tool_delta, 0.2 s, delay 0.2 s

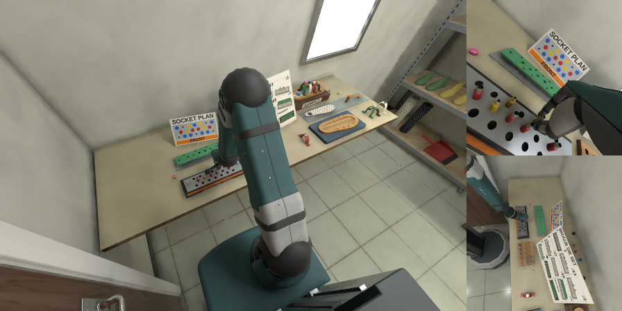R -76 769 538, -1 100 2, -37 -2 93, 1, tips 15 36 124, 16 58 125, 7 44 63. Base. Head -23 52. Camera 1621, 0 79 62, 100 0 0

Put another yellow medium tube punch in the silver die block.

R499499507500500500499t501507498i501492498m500500500 B500500500 E501500
